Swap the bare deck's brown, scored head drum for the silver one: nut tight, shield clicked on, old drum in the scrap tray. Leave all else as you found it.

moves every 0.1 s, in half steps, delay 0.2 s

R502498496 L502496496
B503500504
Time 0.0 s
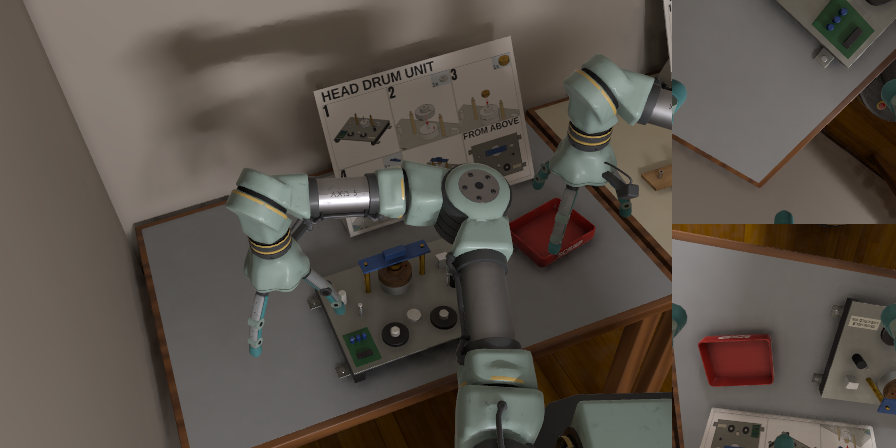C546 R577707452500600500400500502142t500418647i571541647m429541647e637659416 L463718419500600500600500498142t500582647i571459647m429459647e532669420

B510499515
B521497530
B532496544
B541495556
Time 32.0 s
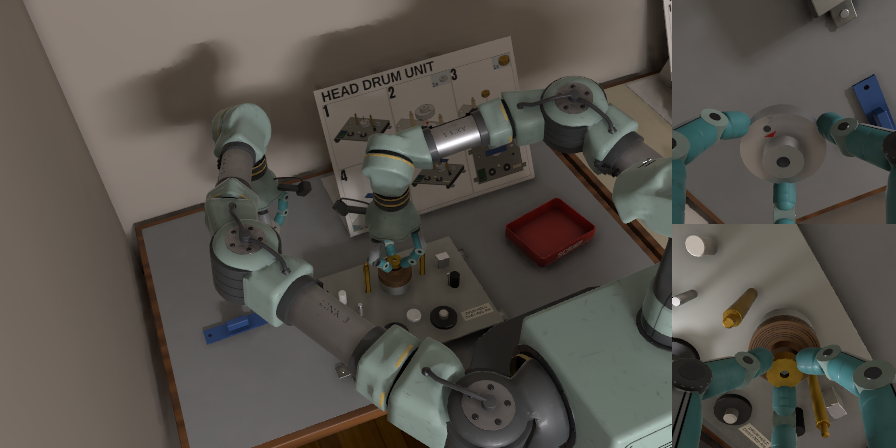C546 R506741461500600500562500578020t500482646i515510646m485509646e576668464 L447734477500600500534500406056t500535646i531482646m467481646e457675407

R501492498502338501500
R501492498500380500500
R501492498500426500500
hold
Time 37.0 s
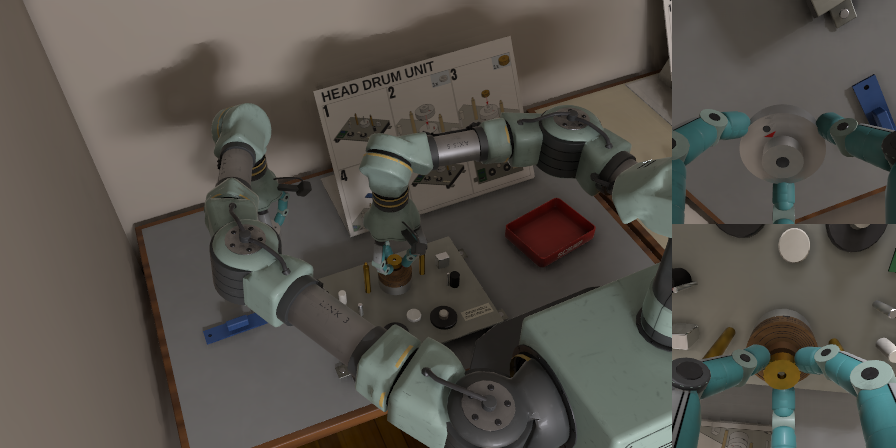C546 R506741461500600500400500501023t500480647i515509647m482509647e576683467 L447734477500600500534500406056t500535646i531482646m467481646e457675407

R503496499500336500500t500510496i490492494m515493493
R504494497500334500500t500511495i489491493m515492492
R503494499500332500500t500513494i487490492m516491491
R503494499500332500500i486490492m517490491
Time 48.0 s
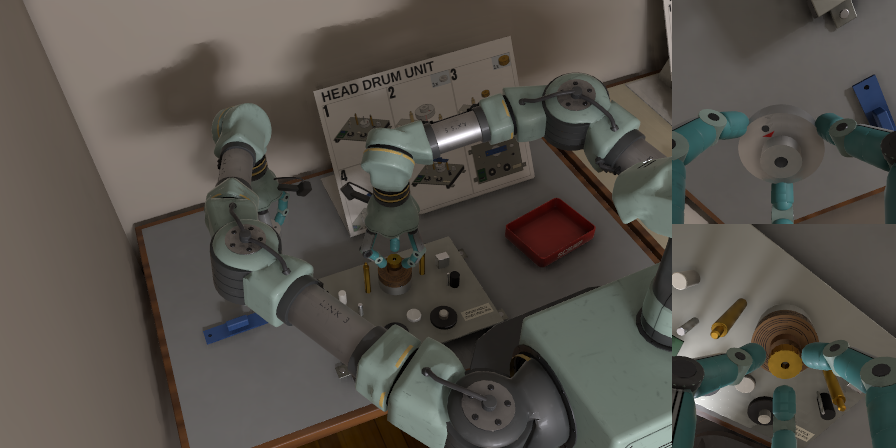C546 R506738461500600500595500532032t500476647i521512647m479512647e576667464 L447734477500600500534500406056t500534646i531481647m468480646e457675407

R504498497499668502500
R504498497500670500500
R504498497500668500500 Li480507494m518509494
R504498497500670500500e496526503
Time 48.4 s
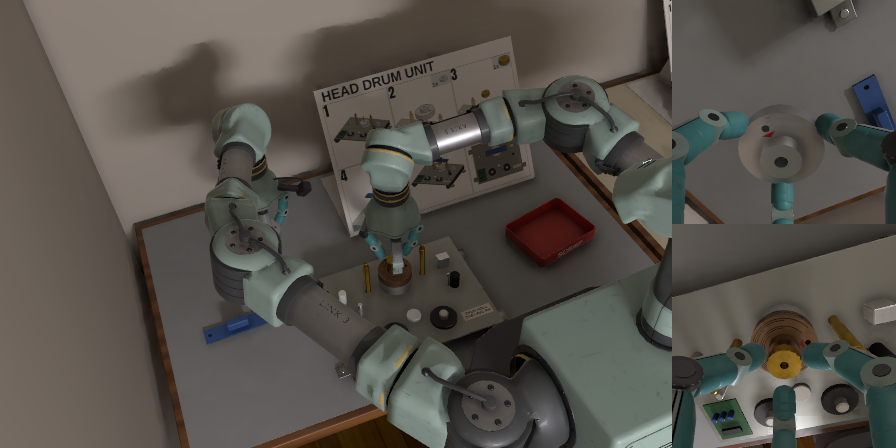C546 R506738461500600500585500448032t500476647i521512647m479512647e576669465 L447734477500600500534500406056t500534646i531481647m468480646e457675407

R503498499500668500500
R503498499500670500500
R503498499500668500500
R503498499502668501500
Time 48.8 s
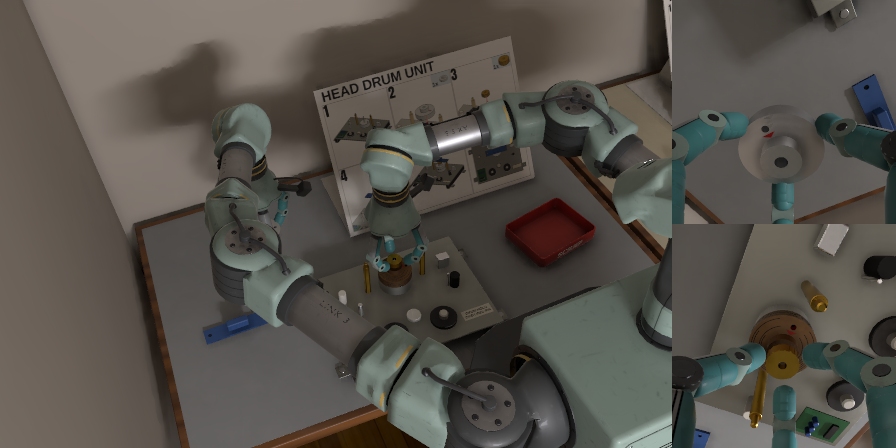C546 R506738461501600500515500401032t500476647i521512647m479512647e576671465 L447734477500600500534500406056t500534646i531481647m468480646e457676407

R504502497502668501500
R504504497502670501500
R504508497500670500500
R504508497499662502500
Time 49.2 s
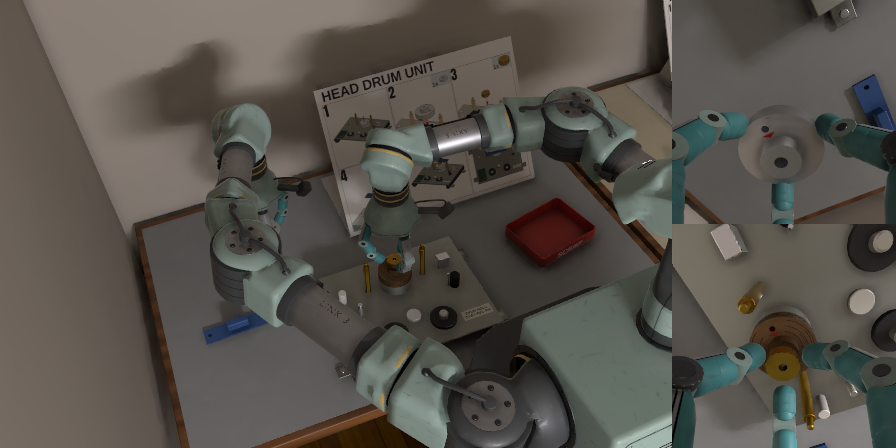C546 R506738461501600500434500425032t500476647i521512647m479512647e577674466 L447734477500600500534500406056t500534646i531481647m467480646e457676407

R503506499499620502500
R503502499499572502500
R503500499500532500500
hold
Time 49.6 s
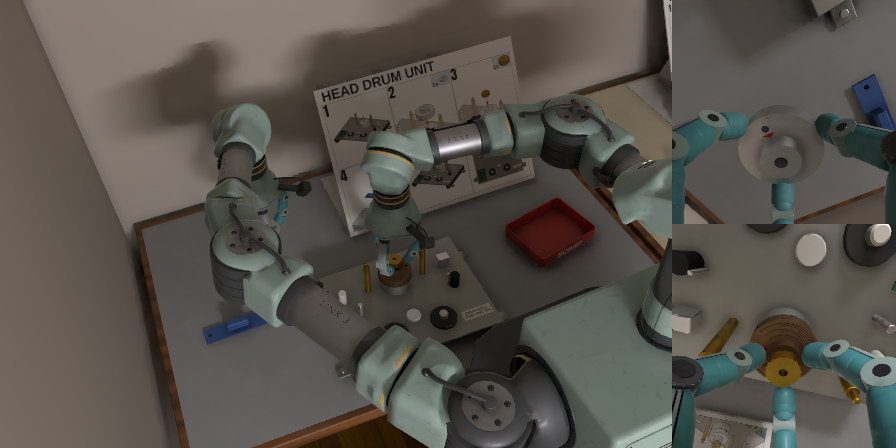C546 R506740461500600500400500498032t500476647i521512647m479512647e577679467 L447734477500600500534500406056t500534646i531481647m467480646e457676407

hold
hold
Rt500505500i496498500m504497500
R504496497500498500500m505497500
